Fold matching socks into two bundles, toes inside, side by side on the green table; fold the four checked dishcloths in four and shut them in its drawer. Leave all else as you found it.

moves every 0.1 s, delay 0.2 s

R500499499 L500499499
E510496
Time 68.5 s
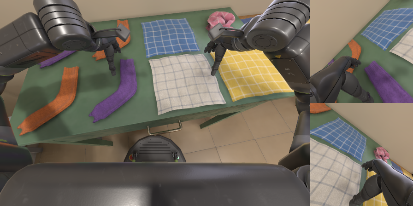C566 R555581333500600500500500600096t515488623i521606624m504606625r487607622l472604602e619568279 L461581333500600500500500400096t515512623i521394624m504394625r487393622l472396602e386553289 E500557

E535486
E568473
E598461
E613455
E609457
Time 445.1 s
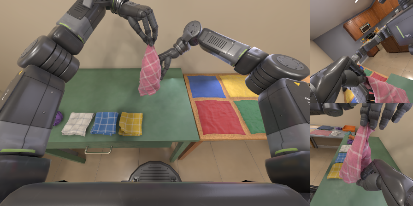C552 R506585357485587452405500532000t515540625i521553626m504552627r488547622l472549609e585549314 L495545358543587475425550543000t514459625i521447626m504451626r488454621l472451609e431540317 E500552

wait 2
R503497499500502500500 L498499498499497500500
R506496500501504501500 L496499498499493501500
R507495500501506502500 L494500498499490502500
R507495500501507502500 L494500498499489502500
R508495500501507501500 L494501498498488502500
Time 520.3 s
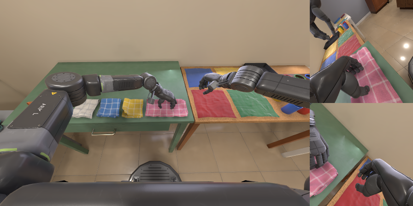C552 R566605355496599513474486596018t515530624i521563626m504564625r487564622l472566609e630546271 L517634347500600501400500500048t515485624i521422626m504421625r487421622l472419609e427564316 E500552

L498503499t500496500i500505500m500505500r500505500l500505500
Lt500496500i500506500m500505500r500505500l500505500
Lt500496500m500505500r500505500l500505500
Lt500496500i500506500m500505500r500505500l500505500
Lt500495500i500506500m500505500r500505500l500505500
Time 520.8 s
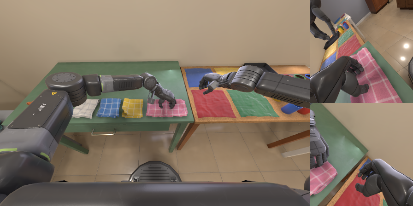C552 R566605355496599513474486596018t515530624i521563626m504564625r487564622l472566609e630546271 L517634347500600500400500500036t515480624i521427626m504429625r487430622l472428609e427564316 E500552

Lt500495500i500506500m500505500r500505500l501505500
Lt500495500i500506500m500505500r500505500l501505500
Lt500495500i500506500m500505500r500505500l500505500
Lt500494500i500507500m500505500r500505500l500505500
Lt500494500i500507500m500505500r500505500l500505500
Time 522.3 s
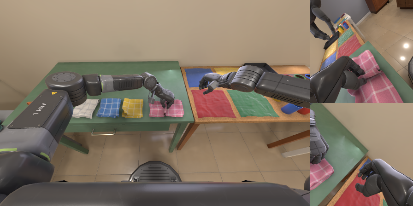C552 R566605355496599513474486596018t515530624i521563626m504564625r487564622l472566609e630546271 L517634347500600501400500500000t514464626i522449626m504449626r487453621l472451609e427564316 E500552

Lt504464484i497518492m501508495
Li496519492m501509495
hold
Lt504465484m501510495
hold
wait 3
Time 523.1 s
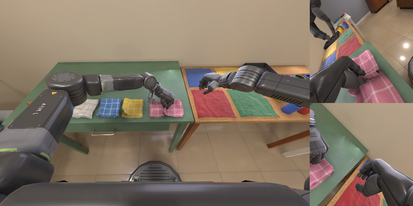C552 R566605355496599513474486596018t515530624i521563626m504564625r487564622l472566609e630546271 L517634348500600501400500500000t515462625i523449626m505448626r487453621l472451609e427564316 E500552

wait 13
L498499498499500500500
L498494498
L498488498
L498484498
L499482498
L499481499
L499481499
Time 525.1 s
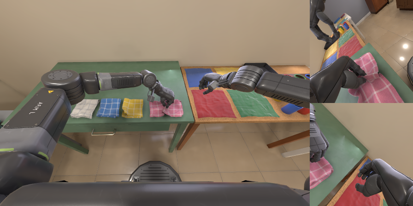C552 R566605355496599513474486596018t515530624i521563626m504564625r487564622l472566609e630546271 L517629347500600500400500500000t513460625i523450626m505448626r487453621l472451609e425561316 E500552

L499482499
L499482500
L499483499e500490501
L499485499e500489501
L499487499
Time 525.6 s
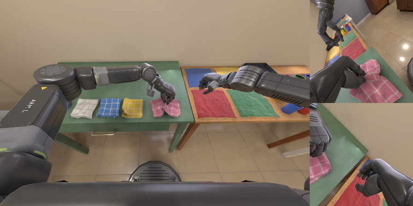C552 R566605355496599513474486596018t515530624i521563626m504564625r487564622l472566609e630546271 L517619347500600500400500500000t513460625i523450626m505448626r487453621l472451609e424557316 E500552

hold
R499498499 L499496499
hold
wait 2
L499492499
L499486499
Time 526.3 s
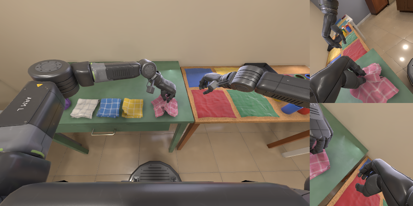C552 R566605355496599513474486596018t515530624i521563626m504564625r487564622l472566609e630546271 L517617347500600499400500500000t513460625i523450626m505448626r487453621l472451609e424554317 E500552

L499481499500499499500
L499480499
L499479499500499500500
L500480498501499500500
L500484498500498500500
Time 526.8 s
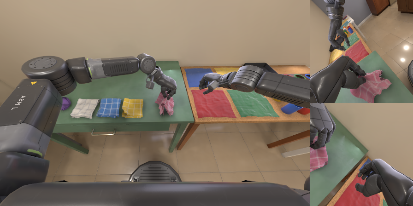C552 R566605355496599513474486596018t515530624i521563626m504564625r487564622l472566609e630546271 L517607347500600500400500498000t513460625i523450626m505448626r487453621l472451609e423550316 E500552

L499487498500498500500e498490499
L498492498500497500500e498491499
L498496498500497500500e498493499
L498498497500496500500
L498498497500495499500
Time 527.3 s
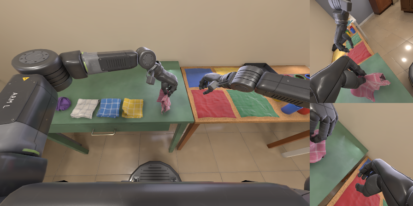C552 R566605355496599513474486596018t515530624i521563626m504564625r487564622l472566609e630546271 L517603346500600500400500494000t513460625i523450626m505448626r487453621l472451609e422546316 E500552

L498497497500494499500
L498498497500493500500
L497498496500491500500
L497498495500490500500
L497498495500490500500
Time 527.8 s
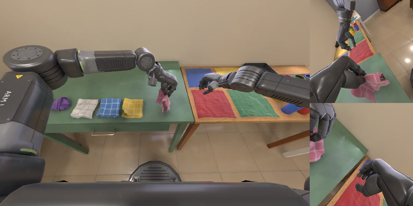C552 R566605355496599513474486596018t515530624i521563626m504564625r487564622l472566609e630546271 L516603345501600500402500483000t513460625i523450626m505448626r487453621l472451609e420543315 E500552

L497498495501489500500
L496498495500487500500
L495497495500486500500e499483497
L495498494500485500500e500483497
L496498494500485500500e500484497
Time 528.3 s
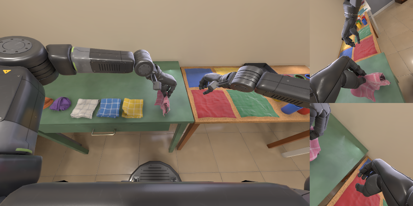C552 R566605355496599513474486596018t515530624i521563626m504564625r487564622l472566609e630546271 L515602343500600500407500462000t513460625i523450626m505448626r487453621l472451609e418536314 E500552

L495499493500483500500
L495499493500482500500
L494499493500482500500
L494498493500482500500
L494498493500480500500
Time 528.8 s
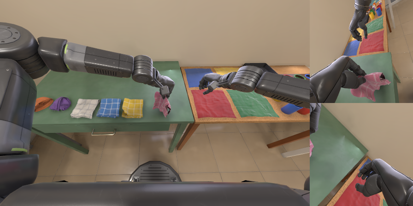C552 R566605355496599513474486596018t515530624i521563626m504564625r487564622l472566609e630546271 L512602340500600500424500435000t513460625i523450626m505448626r487453621l472451609e418531313 E500552

L495498493500480500500
L495499492500480500500e508498502
L494499492500480500500e510497502
L494499492500480500500e510496502
L494498493500480500500e512496502
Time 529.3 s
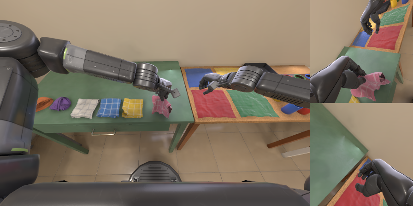C552 R566605355496599513474486596018t515530624i521563626m504564625r487564622l472566609e630546271 L510602337500600500448500414000t513460625i523450626m505448626r487453621l472451609e421530314 E500552

Re500497501 L494498493500480500500
L494498493500481500500
L494499492500481500500
L494500492500482500500
L495500493500483500500
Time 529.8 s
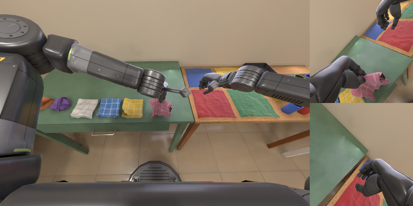C552 R566605355496599513474486596018t515530624i521563626m504564625r487564622l472566609e630545271 L507602334500600500480501402000t513460625i523449626m505448626r487453621l472451609e426529315 E500552

L495499495500485501500
L497499496500491501500
L498499498
hold
hold
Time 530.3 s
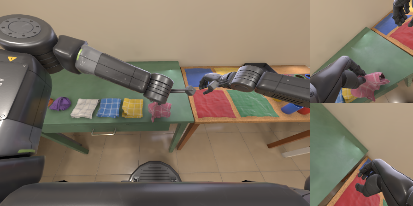C552 R566605355496599513474486596018t515530624i521563626m504564625r487564622l472566609e630545271 L506602332500600501500501400000t513460625i523449626m505448626r487453621l472451609e431529316 E500552

hold
hold
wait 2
L499504499499500499500
L499510499
L499514500498499499500
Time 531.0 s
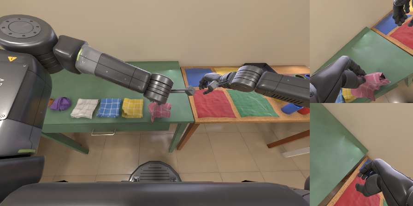C552 R566605355496599513474486596018t515530624i521563626m504564625r487564622l472566609e630545271 L506602332500600500500500400000t513460625i523449626m505448626r487453621l472451609e431529316 E500552

L500515500498500500500
L500515501497500500500e504507502
L500515503496500500500
L500513508494500499500
L500514512493500499500
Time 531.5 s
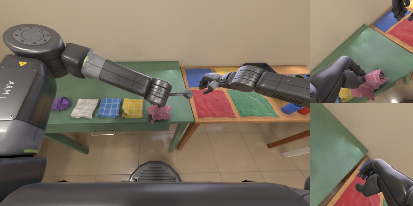C552 R566605355496599513474486596018t515530624i521563626m504564625r487564622l472566609e630545271 L506610333500600496501496400000t513460625i523449626m505448626r487453621l472451609e431534317 E500552

L501513517492500500500
L502513519492500500500
L503513520492500500500
L502513518492500500500
L501513517492500500500
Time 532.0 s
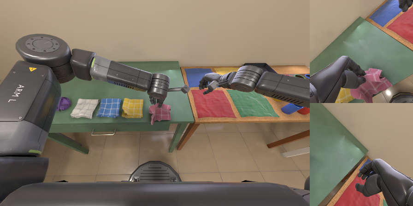C552 R566605355496599513474486596018t515530624i521563626m504564625r487564622l472566609e630545271 L508618341500598481501481402000t513460625i523449626m505448626r487453621l472451609e432540318 E500552

L501512517492500500500
L501512517492500500500
L502512517493500499500e512510502
L501512515494500499500
L501512514495500500500
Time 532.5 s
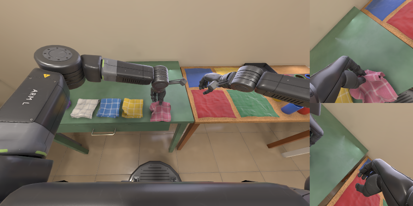C552 R566605355496599513474486596018t515530624i521563626m504564625r487564622l472566609e630545271 L509625350500594467500467406000t513460625i523449626m505448626r487453621l472451609e436547319 E500552

L500512512495500500500
L500511511496500500500
L500510509497500500500
L500509508498499500500
L499505504
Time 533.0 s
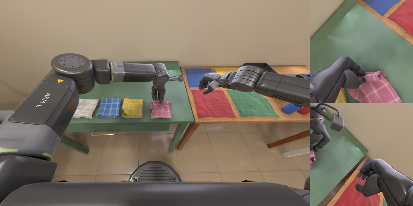C552 R566605355496599513474486596018t515530624i521563626m504564625r487564622l472566609e630545271 L509631356500591459500459409000t513460625i523449626m505448626r487453621l472451609e440553319 E500552

hold
L499500499500500500500
hold
L499499499
hold
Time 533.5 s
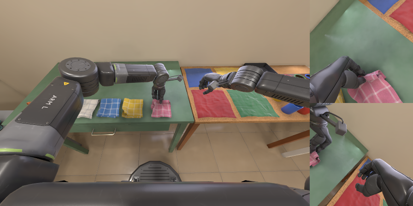C552 R566605355496599513474486596018t515530624i521563626m504564625r487564622l472566609e630545271 L509632357500591458501458409000t513460625i523449626m505448626r487453621l472451609e442554319 E500552

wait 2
L499495499
L499490499501500500500
L499486499502501500500
L499485499503501500500
L499484500
L499484500502500499500
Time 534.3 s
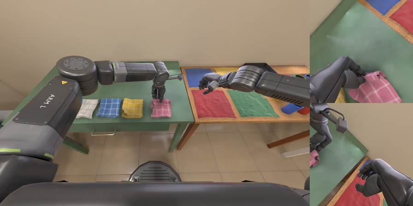C552 R566605355496599513474486596018t515530624i521563626m504564625r487564622l472566609e630545271 L509629357500591459500459409000t513460625i523449626m505448626r487453621l472451609e440552319 E500552

L499482500503500500500
L499481501503500500500
L499480503503500500500e501486500
L499480505
L499485507502500500500
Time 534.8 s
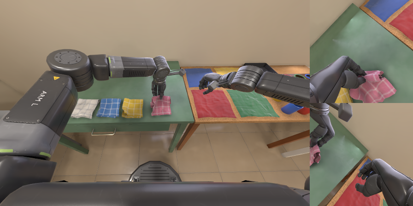C552 R566605355496599513474486596018t515530624i521563626m504564625r487564622l472566609e630545271 L509621358500593463500463407000t513460625i523449626m505448626r487453621l472451609e439546319 E500552

L499493509
L499499513500500500500
L499503517
L499506519499500500500
L499508519
